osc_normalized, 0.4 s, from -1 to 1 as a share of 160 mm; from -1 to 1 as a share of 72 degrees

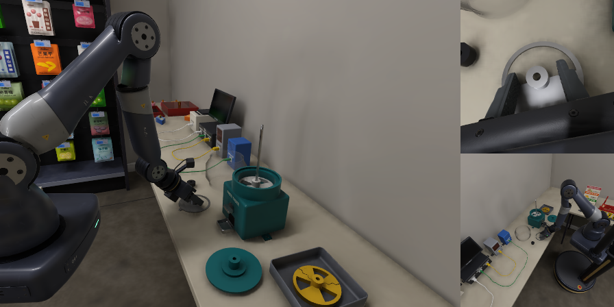R 412 300 21, 52 44 -73, 64 -77 0, 50. Camera 439 -480 518, 10 92 -39, 99 -9 5

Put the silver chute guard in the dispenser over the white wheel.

[0.003, 0.000, 0.001, 0.000, 0.000, 0.000, 0.68]
